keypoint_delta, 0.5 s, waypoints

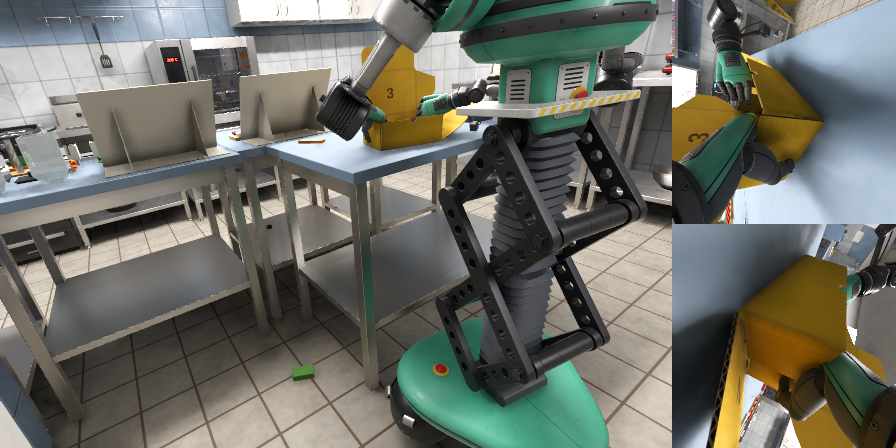R 293 193 1312, -22 35 91, -96 6 -26, 0, tips 17 37 106, 19 51 109, 7 45 62, -10 43 56, -22 42 51. L 106 230 1212, -9 86 49, -98 2 -21, 6, tips 14 -33 124, 21 -54 125, 4 -54 124, -13 -59 121, -27 -59 109. Base. Camera 1117, -4 40 91, 100 9 0

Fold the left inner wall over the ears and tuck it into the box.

R502522501503489504494490501t503513493i503488492m500500501r500500500l501499500 L499508501505499503493499500t502494499i499504498m500501500r500500500l500500500 B500500500
